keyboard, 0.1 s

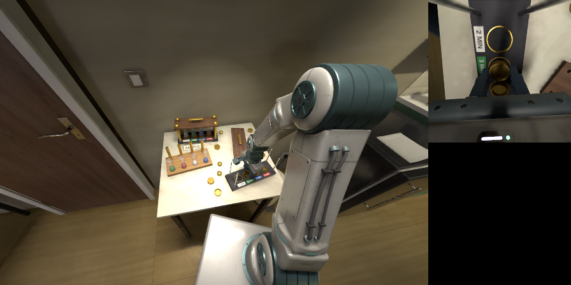R 173 642 375, 0 100 -1, -45 1 89, 35. Base. Head 13 48. Camera 693, 0 74 67, 100 0 0

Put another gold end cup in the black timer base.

> f2 x4
